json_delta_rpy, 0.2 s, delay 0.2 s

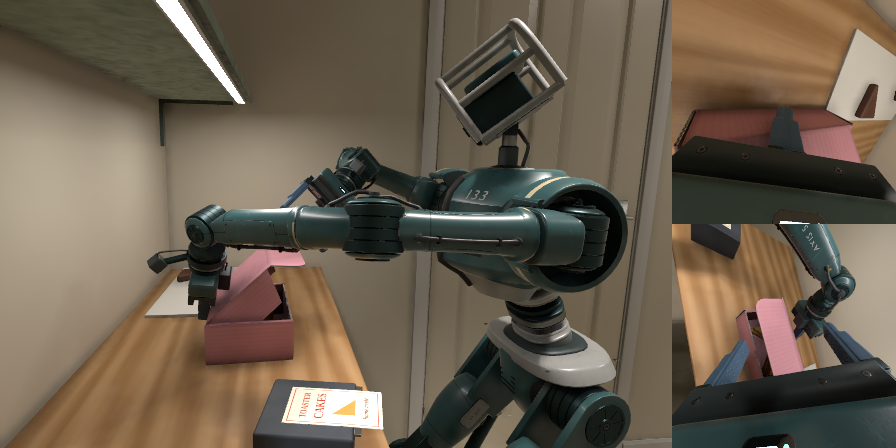R 431 -39 1082, 65 50 -57, 68 -5 73, 104. L 632 -31 912, 12 -43 -90, -3 -90 43, 0. Base. Camera 510 817 1224, -16 -97 -16, -99 16 2

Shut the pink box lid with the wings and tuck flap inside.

{"right": {"position": {"x": 13.6, "y": -3.8, "z": -0.9}, "rotation": {"roll": 2.4, "pitch": 6.5, "yaw": -2.9}, "grip": 0.68}}
